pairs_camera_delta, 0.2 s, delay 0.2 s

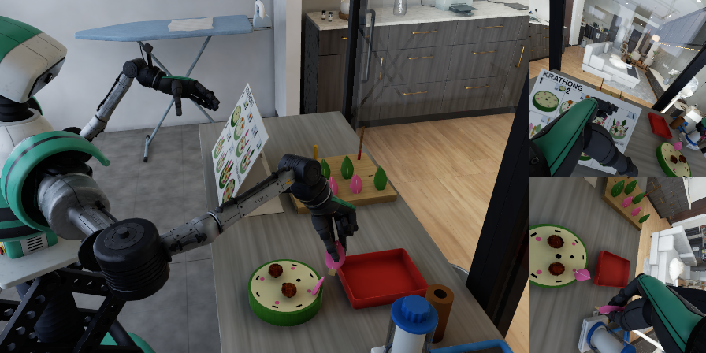R 149 157 957, 27 96 8, 45 -19 87, 2, tips 15 36 125, 25 51 126, 7 54 126, -10 42 58, -22 41 52. L -191 -197 1321, 48 81 -33, -83 30 -47, 96, tips 15 12 123, 21 -106 124, 4 -106 125, -13 -107 122, -28 -104 102. Base. Camera 867, -3 -84 -54

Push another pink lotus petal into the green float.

R: position x=-6 y=-3 z=+12 rotation rx=+0.0 ry=-0.2 rz=-0.1 grip=-2 thumb thumb_x=+4 thumb_y=+12 thumb_z=-3 index index_x=-2 index_y=-5 index_z=-2 middle middle_x=-1 middle_y=-4 middle_z=-2 ring ring_x=+0 ring_y=+0 ring_z=+0 little little_x=+1 little_y=-1 little_z=+1 | L: position x=-1 y=+0 z=+0 rotation rx=+0.0 ry=+0.0 rz=-0.1 | base forward=+0 left=+0 turn_left=+0.0
